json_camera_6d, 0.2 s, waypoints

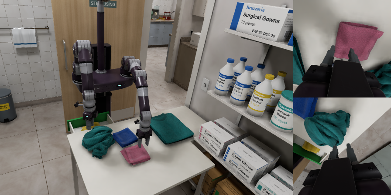R -355 179 1266, -11 86 49, -13 48 -87, 30. L -22 318 1367, -7 90 44, -88 15 -45, 46. Base. Camera 1815, 10 -87 -48
{"right": {"position": [-0.355, 0.179, 1.266], "rotation": [0.986, 0.155, -0.060, -0.128, 0.478, -0.869], "gripper": 0.030}, "left": {"position": [-0.022, 0.318, 1.367], "rotation": [0.469, 0.418, -0.779, -0.881, 0.149, -0.450], "gripper": 0.046}, "base": [0.000, 0.000, 0.000]}

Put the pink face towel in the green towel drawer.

{"right": {"position": [-0.355, 0.179, 1.266], "rotation": [0.986, 0.155, -0.060, -0.128, 0.478, -0.869], "gripper": 0.030}, "left": {"position": [-0.022, 0.324, 1.371], "rotation": [0.465, 0.419, -0.780, -0.883, 0.147, -0.446], "gripper": 0.045}, "base": [0.000, 0.000, 0.000]}
